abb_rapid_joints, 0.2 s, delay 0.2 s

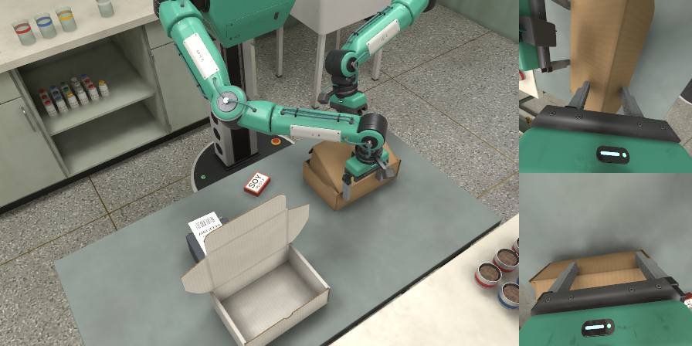R joints 67 6 -63 53 57 -92 40, 740 -45 68, 1 2 -100, 0 -100 -2, 110. L joints 87 22 -100 103 63 -77 -4, 602 25 134, 36 -1 -93, -93 0 -36, 58. Torso joints 678. Base. Camera 1301 -702 1048, -58 34 -74, 54 84 -5
T_ROB_R: MoveAbsJ [66.6,6.2,-63.3,53.0,57.5,-92.2,40.3], vmax, fine, tool0;
T_ROB_R: g_MoveTo 109.9;
T_ROB_L: MoveAbsJ [87.1,22.2,-99.6,102.8,63.1,-77.3,-4.4], vmax, fine, tool0;
T_ROB_L: g_MoveTo 58.2;
Set_torso [677.8];
Set_base [0.0,0.0,0.0];

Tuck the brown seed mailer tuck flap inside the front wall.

T_ROB_R: MoveAbsJ [66.6,6.1,-63.5,53.0,57.5,-92.6,39.6], vmax, fine, tool0;
T_ROB_R: g_MoveTo 110.0;
T_ROB_L: MoveAbsJ [86.4,22.3,-102.3,105.9,53.7,-76.6,1.7], vmax, fine, tool0;
T_ROB_L: g_MoveTo 50.5;
Set_torso [676.7];
